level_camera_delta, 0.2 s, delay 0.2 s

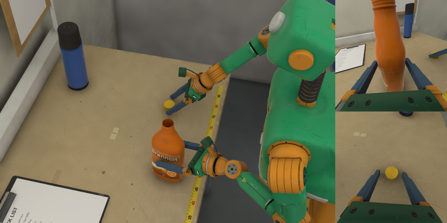R 12 1327 1181, -62 77 12, 19 1 98, 64. L -2 1247 912, -82 31 47, 50 1 87, 80. Camera 1354, 0 76 65, 100 0 0

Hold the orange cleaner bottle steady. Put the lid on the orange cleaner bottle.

R495511501500500500494 L485503508501500499500
